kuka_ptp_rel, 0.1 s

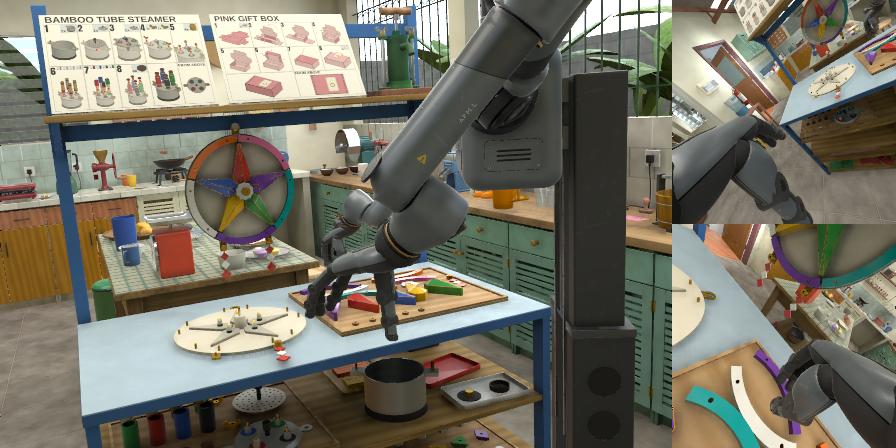R joints 14 82 -62 85 22 -29 99, 483 -584 921, -1 0 -100, 77 -63 -1, 19, tips 17 29 124, 25 65 125, 6 64 125, -13 40 66. L joints 48 135 -97 134 -159 -17 -123, 300 368 1083, 18 -10 -98, -86 47 -20, 96, tips 17 13 122, 29 -106 123, 6 -107 125, -18 -107 121. Torso joints 852. Base. Camera 186 1226 1381, 15 -97 -18, -99 -14 -7

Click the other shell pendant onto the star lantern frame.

R: GRIP(19.3)
SET_base({forward 0.0, left 0.0, turn_left -0.51})
